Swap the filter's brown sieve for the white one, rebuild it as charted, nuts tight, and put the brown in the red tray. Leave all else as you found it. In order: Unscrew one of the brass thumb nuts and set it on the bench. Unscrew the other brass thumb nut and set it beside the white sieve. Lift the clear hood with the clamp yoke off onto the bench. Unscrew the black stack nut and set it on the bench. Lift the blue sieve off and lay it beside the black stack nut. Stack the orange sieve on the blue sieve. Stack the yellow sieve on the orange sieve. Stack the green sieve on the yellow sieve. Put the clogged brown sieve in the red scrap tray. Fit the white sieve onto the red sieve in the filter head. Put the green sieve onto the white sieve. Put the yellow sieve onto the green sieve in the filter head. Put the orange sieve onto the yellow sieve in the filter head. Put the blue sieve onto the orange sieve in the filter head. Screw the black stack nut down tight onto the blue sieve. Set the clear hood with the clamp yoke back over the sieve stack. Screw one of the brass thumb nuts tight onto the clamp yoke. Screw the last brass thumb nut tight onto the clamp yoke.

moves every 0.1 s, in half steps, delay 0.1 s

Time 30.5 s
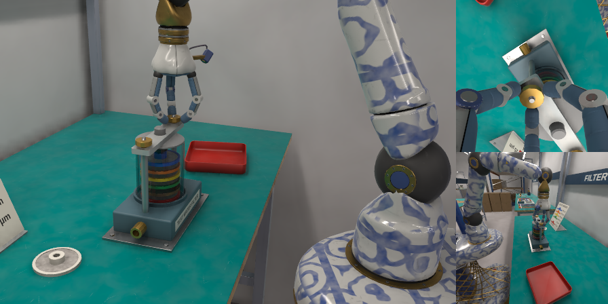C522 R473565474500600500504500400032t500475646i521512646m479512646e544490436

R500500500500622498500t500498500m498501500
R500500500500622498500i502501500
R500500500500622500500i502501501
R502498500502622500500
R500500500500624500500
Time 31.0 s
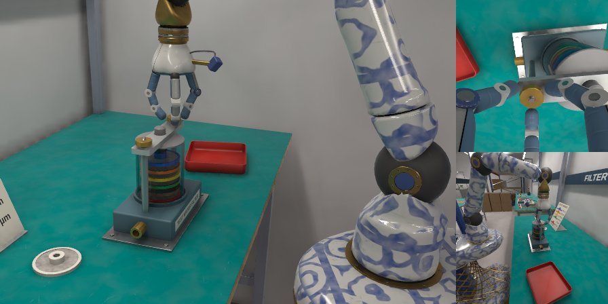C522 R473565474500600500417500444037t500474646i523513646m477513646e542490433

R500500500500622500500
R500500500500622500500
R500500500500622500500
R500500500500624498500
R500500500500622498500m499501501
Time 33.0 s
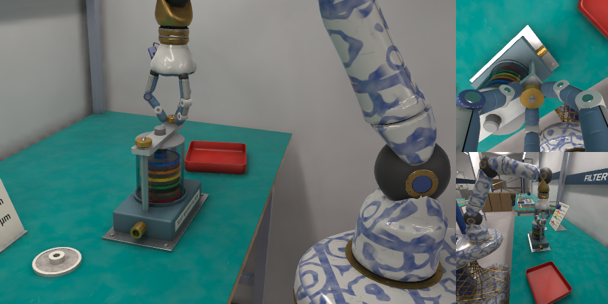C522 R473566474500600500599500510025t500479646i518510647m483510647e534492422

R500498500500470500500t500511495i485492492m514492492
R500498500500438500500t500510496m513492493
R500498500500406500500i486492493
R500498500500388500500i486491492m515492492
R500498500500382500500t500512495i484489491m517492491
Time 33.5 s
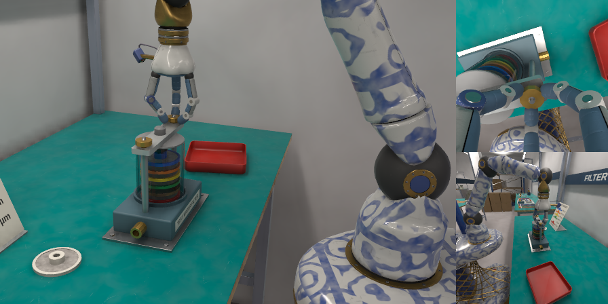C522 R473566474500600500574500567024t500480646i517510646m482509646e536491424

R502498500500378500500t500514494i482488490m519491490
R500498498498376500500t500515493i482488489m520491489
R500498500498376500500
R500498500498378500500t500514493i481488489
R500498500500380500500
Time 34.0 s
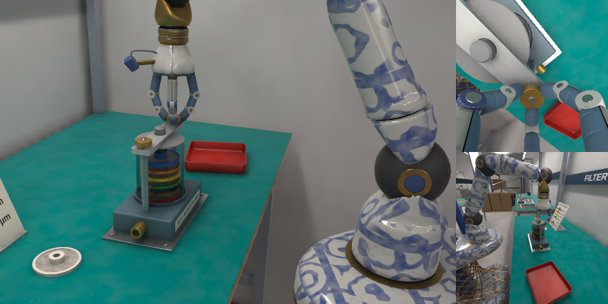C522 R473566474500600500482500598023t500481646i517510646m483510646e538491427

R500498500500378500500
R500498500498376500500
R500498500498376500500
R500498500500378500500
R500498500500378500500
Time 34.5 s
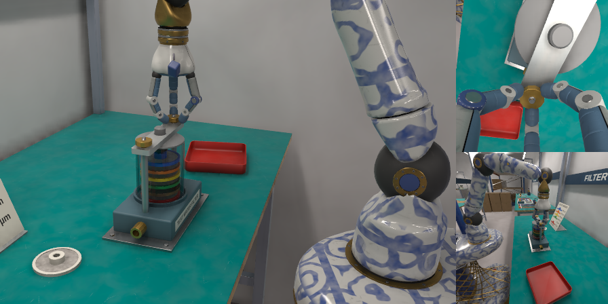C522 R473566474500600500401500516023t500480646i517510646m483510646e540490431

R500498500498378500500
R500498500498378500500
R500498500500378500500
R500498500500378500500
R500498500498378500500
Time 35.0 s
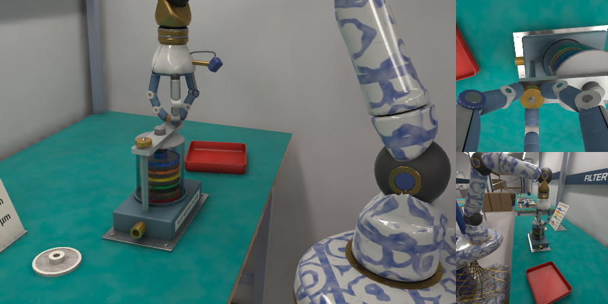C522 R473566475500600500442500418023t500480646i517510646m483510646e542490434

R500498500498378500500
R502498498500376500500
R502498498500378500500
R500498500498380500500t500511495i486490492m515493492
R500498500498396500500t500504499i495497498m506498498
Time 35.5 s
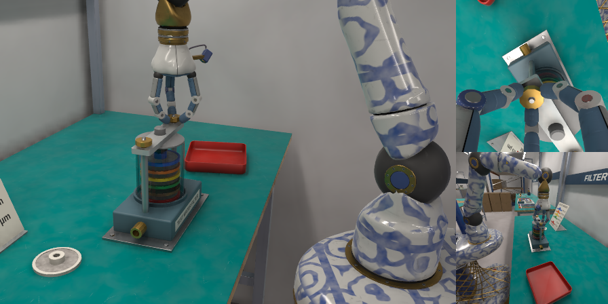C522 R473566474500600500548500412023t500480646i517510646m483509646e544491437

R500498500500424502500t500499500i501500500m500501500
R502498500500484500500t500499500i501501500m499501500
R502498500500546500500t500498500i501501500m499501500
R500498500500590500500t500498499i502501499m499501499
R500498500500614500500t500497499i503502499m497501499
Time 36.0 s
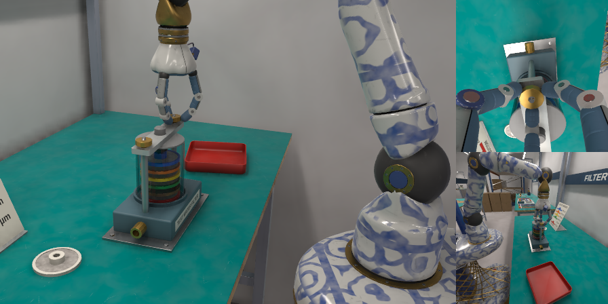C522 R473565475500600500555500416029t500477646i519511647m481511647e544491438

R500500500500620500500i503502500
R500500500502622500500t500498500m497501500
R500498500502622498500t500498501i502501501m498501501
R500498500500622498500
R500500500500624500500m499501501
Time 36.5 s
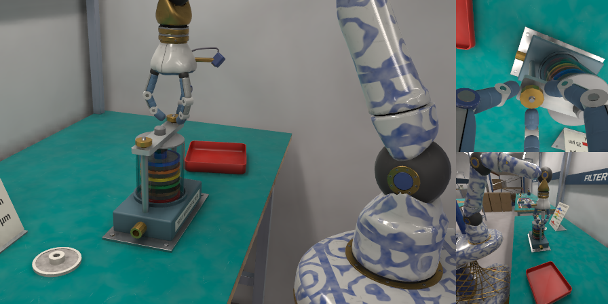C522 R473565474500600500441500419036t500474646i522513647m477513646e542490434

R500500500500622500500
R500500500500622500500i501500500
R500500500500624500500
R500500500502624500500
R500500500502622500500
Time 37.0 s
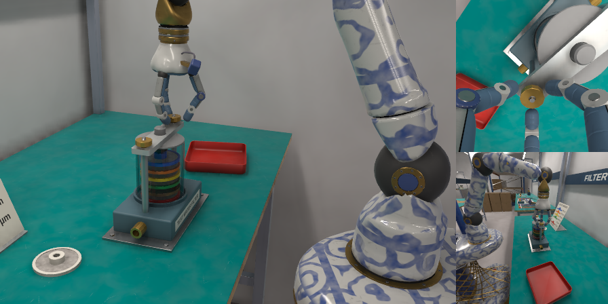C522 R473565474500600500402500520038t500473646i523513647m477513647e540490431

R500500500500620500500
R500498500500622500500
R500498500500624500500
R500500500500622500500
R502500500500622500500
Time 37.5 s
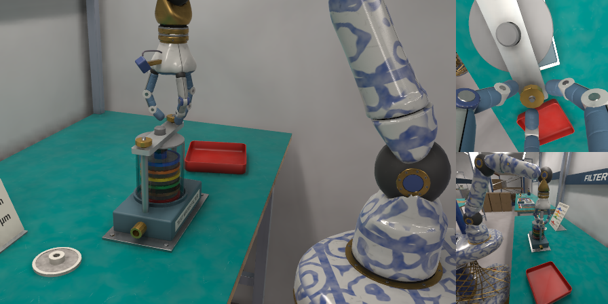C522 R473565474500600500464500593038t500473646i523513647m477513647e539491428

R500500500502622500500
R500500500502622500500
R500500500500622500500
R500500500500622500500
R500500500500618500500t500502500i497499500m503498500
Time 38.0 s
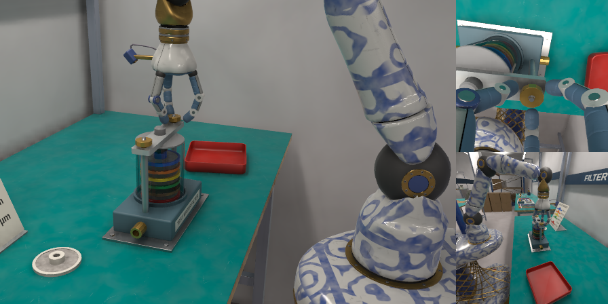C522 R473565475500600500568500573038t500473646i523513647m477513647e536491425

R500502500500604500500t500505500i495498500m505497500
R500502500500580500500
R500500500500546498500t500505500i496497500m505497500
Rt500502500i498498499m503498499
R500500500502502500500t500507497i490494495m510494495
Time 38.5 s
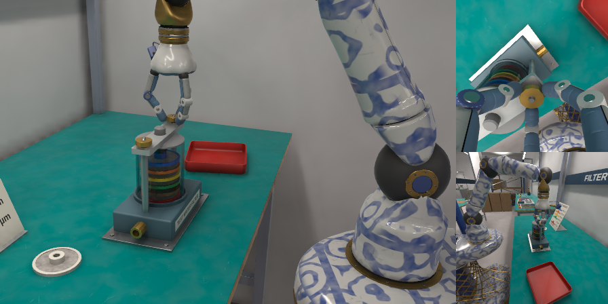C522 R473565474500600500599500511028t500478647i519511647m481511647e534492422

Rt500513494i483491491m517490491
R500500500500500500500t500516492i480489489m520488488
hold
R500498500500496500500m518489489
R500498500500468500500
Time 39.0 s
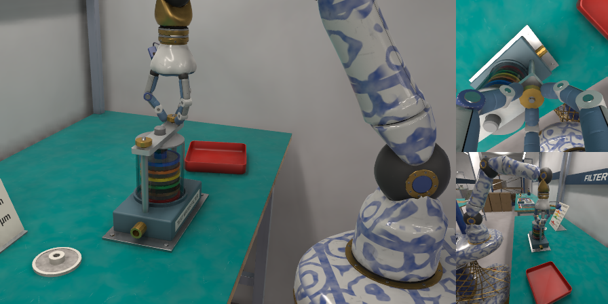C522 R473566474500600500599500511024t500480646i517510646m483510646e534492422

R500498500500436500500
R500498500500408500500
R500498500498390500500
R500498500498380500500
R500498500500378502500i483488490m520491489
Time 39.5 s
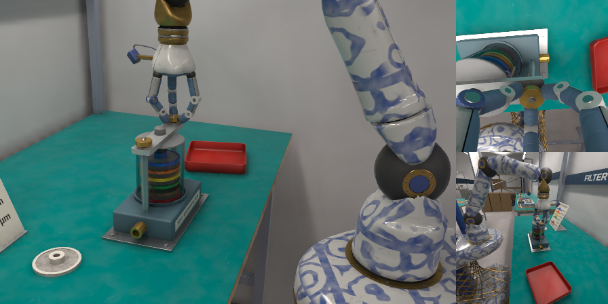C522 R473566475501600500558500582024t500480646i516511646m482508646e536491425

R502498498500376502500
R502498498498376500500
R500498500498378498500
R502498500500378500500
R502498498498378500500
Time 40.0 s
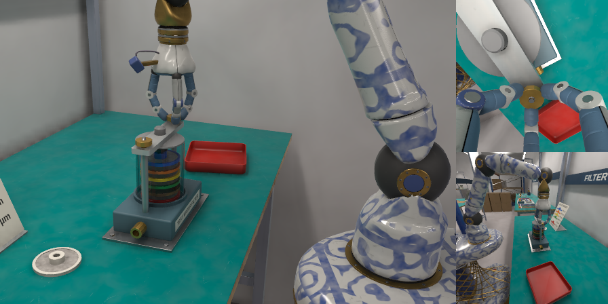C522 R473566475500600500451500587024t500480646i516511646m483509646e539491428

R502498500498378500500i484487490m520491489
R500498500498378500500
R502498500500378500500
R502498500500378500500
R502498498500378500500
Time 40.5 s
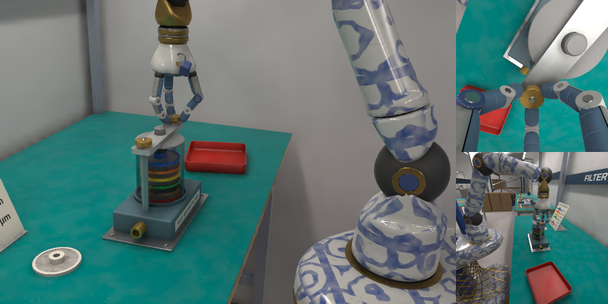C522 R473565474500600500400500505024t500480646i517510646m483510646e540490431

R500498500498378500500
R500498500498378500500
R502498500500378500500
R502498500500378500500
R502498500500376500500
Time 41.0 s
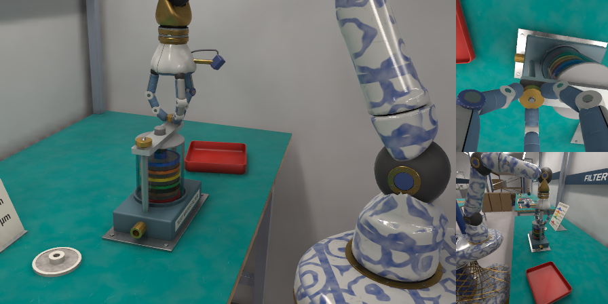C522 R473565474500600500462500408024t500480646i517510646m483510646e543490434

R500498500500378500500
R500498500500378500500
R500498500500380500500t500510495i487491492m515493492
R500498500498396500500t500504499i495497498m505497498
R500498500500422500500t500499500i501500500m499500500
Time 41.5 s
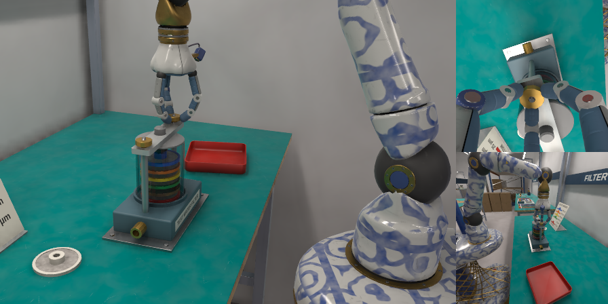C522 R473565474500600500563500422024t500480646i517511646m482510646e544491438

R500498500500484500500t500499500i501500500m499501500
R500498500500546500500t500498500i502500500m499501500
R500498500500590500500t500498500i502501500m499501500
R502498500502612500500t500497500i502502500m497501500
R502498500502622500500t500498500i503502500m497502500
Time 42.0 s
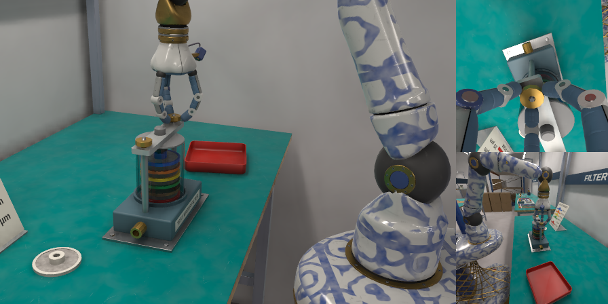C522 R473565475500600500536500407030t500477646i520512646m480511647e544491437

R500498500500622500500
R500500500500622500500t500499500
R500500500500622500500m499501500
R500500498500622500500t500498500i501500500
R500500500500622500500
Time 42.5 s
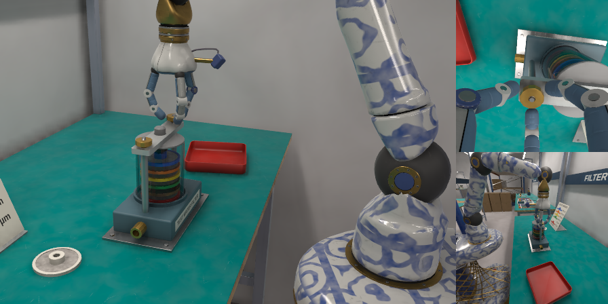C522 R473565475500600500432500427036t500474646i522513646m477513647e542490434

R500500500500622500500
R500500500500622498500
R500500500500622498500
R500500500500622500500
R500498500502624500500
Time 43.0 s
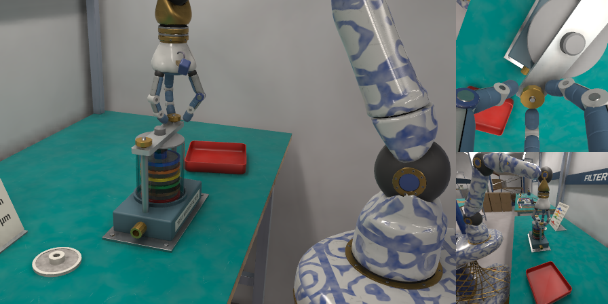C522 R473565474500600500408500540037t500473646i523513646m477513647e540490430

R500498500502622500500
R500500500500622500500
R500500500500622500500
R500498500500622500500
R500498500502622500500
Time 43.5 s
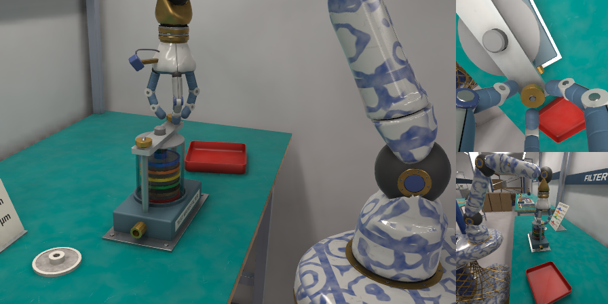C522 R473565474500600500497500600037t500473646i523513646m477513647e538491427

R500500500502622500500
R500502500500622500500
R500502500500622500500
R500500500500618500500t500502500i498499500m502499500
R500500500502604500500t500504500i496498500m504497500
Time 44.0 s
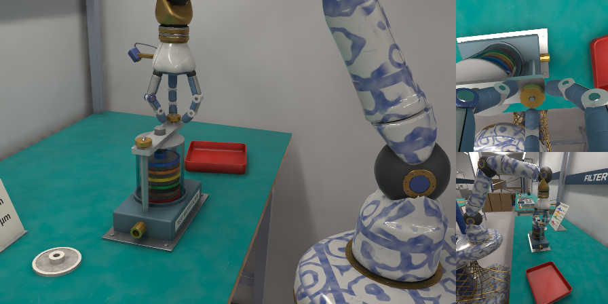C522 R473565474500600500583500556037t500473646i523513646m477513647e536491424

R500500500502582498500
R500500500500546500500t500504500i496498500m504497500
R500500500500516500500t500504500i496498500m504498500
Rt500502501i500499500m501500500
Rt500505498i493496497m508496496
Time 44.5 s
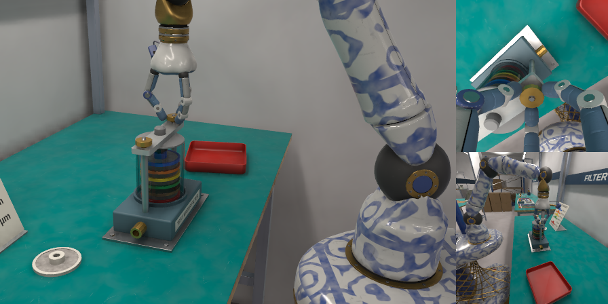C522 R473565474500600500599500510028t500478647i519511647m481510647e534492422

R500500500500494500500t500511495i485492492m515492492
R500500500500468500500t500515492i480489488m520489488
R500500500500438500500
R500500500500408500500i482488489
R500498502498388500500t500511494i485488491m517492491
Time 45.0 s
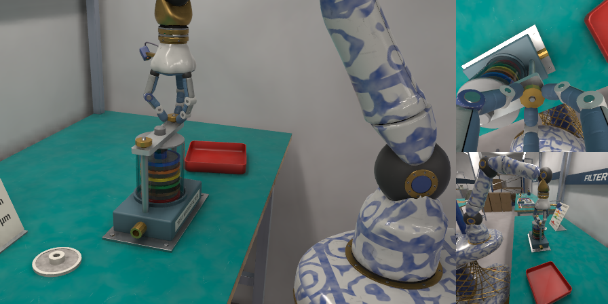C522 R473565474500600500592500540024t500480645i517512646m483508646e535492423

R500498500498378500500t500513494i483487490m519492490
R500498500500378500500
R500498500500378502500i483487490
R500498500498376500500
R500498500498376500500
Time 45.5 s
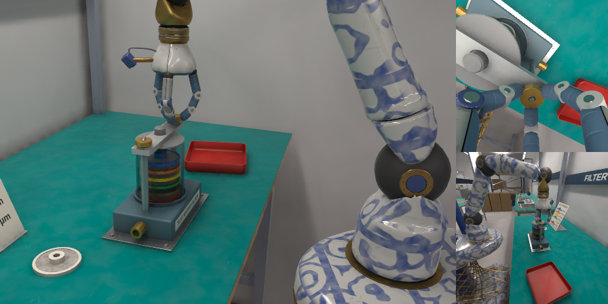C522 R473565475500600500505500600024t500479645i517511646m483509646e538491426

R500498500498378500500
R500498498498380500500
R500498498500378500500
R500498498500376500500
R500500498500378500500i483486490
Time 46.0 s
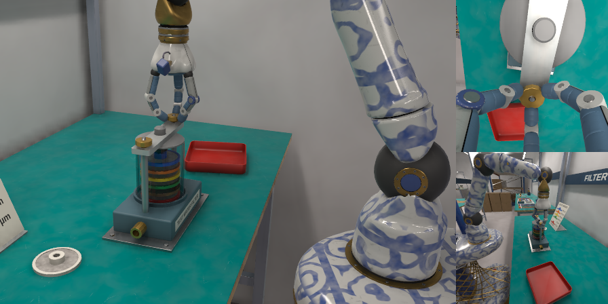C522 R473565475500600500412500548024t500480645i517511646m483509646e540490430

R500500498498378500500
R500498498498378500500
R500498498498376500500
R502498498500376500500
R502500500500378500500
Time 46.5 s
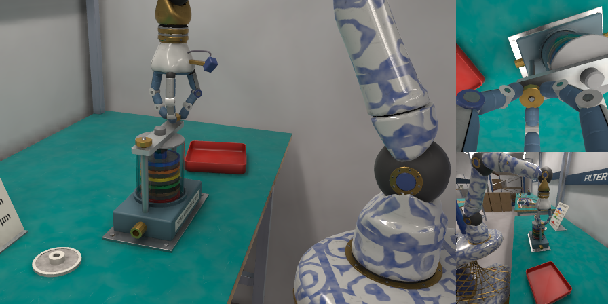C522 R472565474500600500426500433024t500479646i518509646m484510646e542490433

R502500500500378500500i482490490
R502500500500378500500
R502500500500378500500
R502500500500378500500
R502500500500382500500t500511495i486492493m513492493
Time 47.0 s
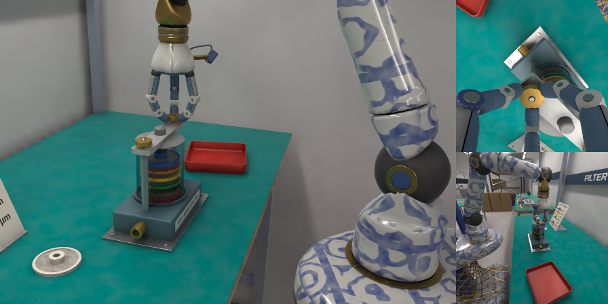C522 R473565474500600500528500404024t500479645i518509646m484510646e544490436

R500500500498396500500t500504499i495497498m505497498
R500500502500422500500t500499500i501500500m500501500
R500498500500484500500t500499500i501500500m499501500
R500498500500546500500t500498500i502500500m499501500
R500500500500590500500t500498500i502500500m499501500
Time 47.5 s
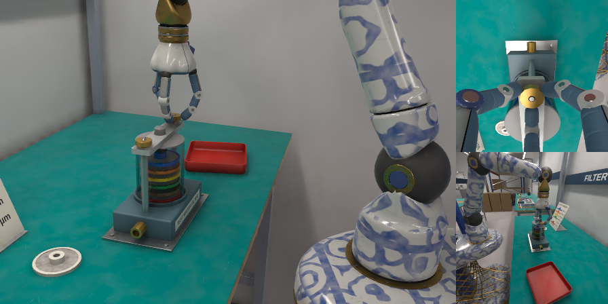C522 R473565474500600500567500426028t500477646i520511646m481511646e544491438

R500498500500614500500t500497500i502501500m498501500
R500498500500622500500t500499500
R500498500500622500500
R500500500502620498500t500499500i501501500m498501500
R500500500500622498500i502502500m498501500
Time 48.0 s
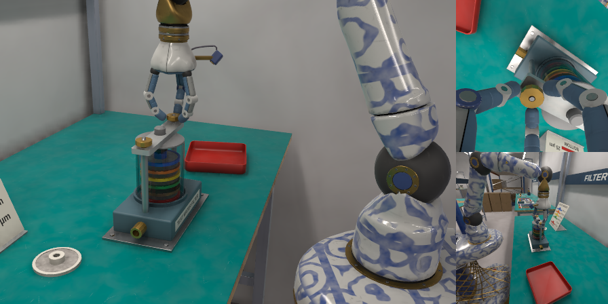C522 R473564474500600500460500408033t500475646i522511646m479512646e543490434

R500500500500622500500t500498500m498501500
R500498500500620500500m498501500
R500498500500622500500
R500500502500622500500
R500500500502624500500
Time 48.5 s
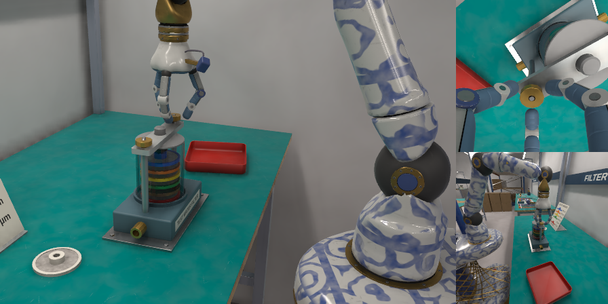C522 R473564475500600500400500496037t500474646i523513646m477513646e541490431

R500500500500622498500
R500500500500624500500
R500500500500622500500
R500498498502622500500
R500500500502622500500
